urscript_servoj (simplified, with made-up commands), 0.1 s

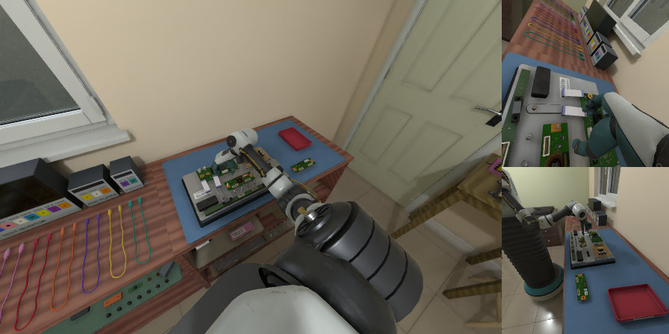R joints 22 33 88 57 -82 -41, 512 -362 114, 0 0 -100, 74 67 0, 55, tips 15 15 124, 23 85 126, 6 85 125, -10 41 65, -22 39 59. Torso joints 409. Base. Head -46 46. Camera 52 -63 713, 48 -50 -72, -72 -70 0
servoj([0.3890, 0.5752, 1.5339, 0.9978, -1.4342, -0.7125])
rq_move(108)
set_thumb([0.015, 0.015, 0.124])
set_index([0.023, 0.085, 0.126])
set_middle([0.006, 0.085, 0.125])
set_ring([-0.010, 0.041, 0.065])
set_little([-0.022, 0.039, 0.059])
set_torso([0.409])
set_base([0.000, 0.000, 0.0000])
set_head([-0.7977, 0.7987])

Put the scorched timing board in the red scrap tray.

servoj([0.2972, 0.6079, 1.6366, 0.9291, -1.3445, -0.4966])
rq_move(107)
set_thumb([0.015, 0.007, 0.124])
set_index([0.023, 0.086, 0.125])
set_middle([0.006, 0.086, 0.125])
set_ring([-0.010, 0.041, 0.066])
set_little([-0.022, 0.039, 0.060])
